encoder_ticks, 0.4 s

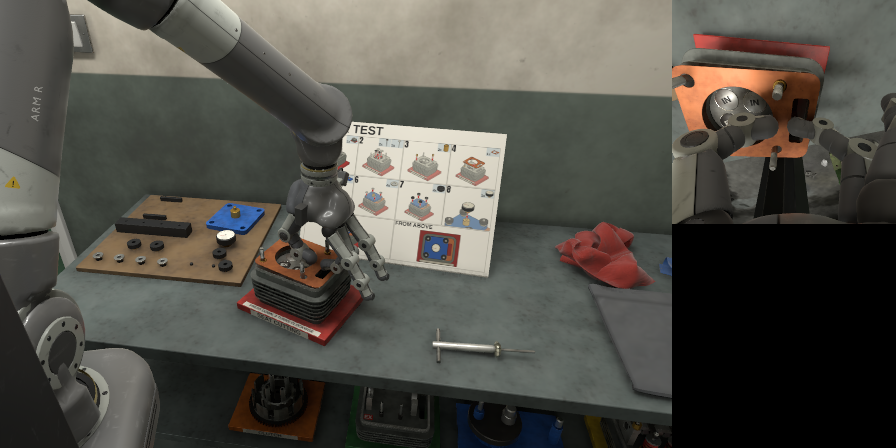R joints 15 23 -40 115 6 57 45, 375 -352 108, 2 2 -100, -62 -79 -3, 9, tips 0 -18 157, 30 112 166, 0 14 160, -30 112 167. Torso joints 710. Base. Camera -328 -270 622, 85 -14 -52, -16 -99 0
2220,2314,1595,3358,2122,2697,2566,9,0,-18,157,30,112,166,0,14,160,-30,112,167,710,0,0,2048

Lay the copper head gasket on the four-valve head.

2214,2315,1589,3361,2131,2695,2592,0,0,-16,156,30,112,167,0,11,159,-30,112,167,710,0,0,2048
